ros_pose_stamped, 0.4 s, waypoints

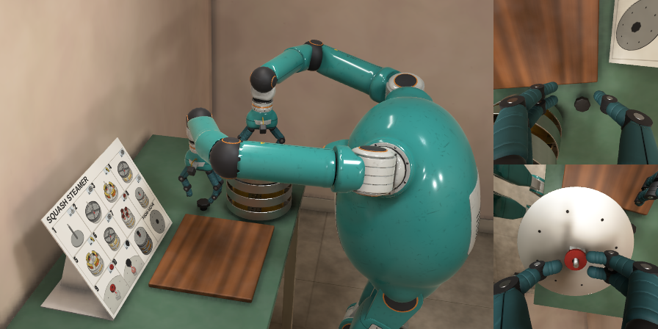R 396 -45 180, 0 1 -100, 90 43 1, 32, tips 0 -27 130, 12 21 131, -12 23 130. L 522 103 96, 0 0 -100, 100 3 0, 54, tips 0 36 146, 12 -35 147, -12 -35 147. Base. Camera -160 1551 1097, 31 -82 -49, -93 -36 2
right_pose: {position: {x: 0.3964, y: -0.0449, z: 0.1798}, orientation: {x: -0.534, y: -0.846, z: -0.004, w: 0.001}}
right_gripper: {position: 0.0319}
right_thumb: {thumb_x: 0.0000, thumb_y: -0.0268, thumb_z: 0.1299}
right_index: {index_x: 0.0115, index_y: 0.0215, index_z: 0.1307}
right_middle: {middle_x: -0.0115, middle_y: 0.0229, middle_z: 0.1303}
left_pose: {position: {x: 0.5225, y: 0.1030, z: 0.0959}, orientation: {x: 0.695, y: 0.719, z: 0.000, w: 0.001}}
left_gripper: {position: 0.0537}
left_thumb: {thumb_x: 0.0000, thumb_y: 0.0361, thumb_z: 0.1458}
left_index: {index_x: 0.0115, index_y: -0.0346, index_z: 0.1466}
left_middle: {middle_x: -0.0115, middle_y: -0.0349, middle_z: 0.1466}
base: {forward: 0.0000, left: 0.0000, turn_left: 0.000}

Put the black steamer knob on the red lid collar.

right_pose: {position: {x: 0.3964, y: -0.0449, z: 0.2178}, orientation: {x: -0.534, y: -0.846, z: -0.004, w: 0.001}}
right_gripper: {position: 0.0504}
right_thumb: {thumb_x: 0.0000, thumb_y: -0.0344, thumb_z: 0.1308}
right_index: {index_x: 0.0115, index_y: 0.0326, index_z: 0.1311}
right_middle: {middle_x: -0.0115, middle_y: 0.0327, middle_z: 0.1318}
left_pose: {position: {x: 0.5438, y: 0.0534, z: 0.0619}, orientation: {x: 0.695, y: 0.719, z: 0.001, w: 0.001}}
left_gripper: {position: 0.0542}
left_thumb: {thumb_x: 0.0000, thumb_y: 0.0361, thumb_z: 0.1459}
left_index: {index_x: 0.0115, index_y: -0.0353, index_z: 0.1465}
left_middle: {middle_x: -0.0115, middle_y: -0.0350, middle_z: 0.1466}
base: {forward: 0.0000, left: 0.0002, turn_left: 0.000}
